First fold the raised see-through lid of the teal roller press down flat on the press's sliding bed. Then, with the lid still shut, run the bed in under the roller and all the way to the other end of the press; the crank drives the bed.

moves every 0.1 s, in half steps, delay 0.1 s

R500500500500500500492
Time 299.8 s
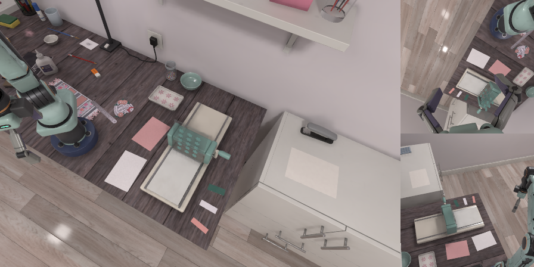C559 R423601304500600500471500596092e383563358

R511504508500504498500
R531510520501510496500
R549516529503516493500
R560518536503520492490
R564520539503522490500
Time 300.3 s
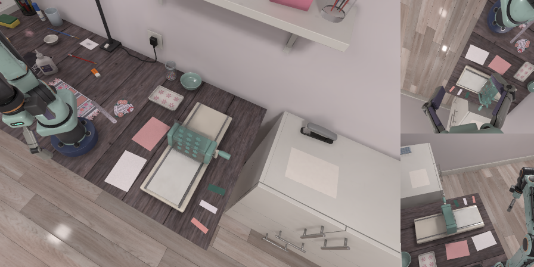C559 R430604308503600501478500598077e382563357

R569520541503522490500
R573524546503522490491
R589528554504526487500
R602534562504532483488
R611538567505536481500
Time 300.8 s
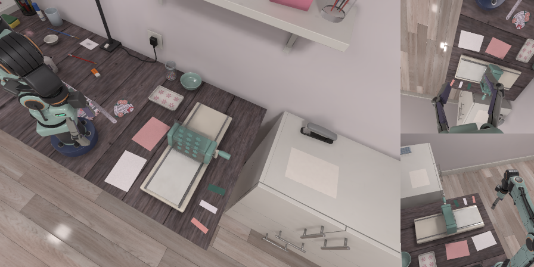C559 R447609318512599501497499600057e383563353

R613540569505536481488
R613544569505536481500
R611546569506536483493
R610552565508536483500
R608558563508536483500
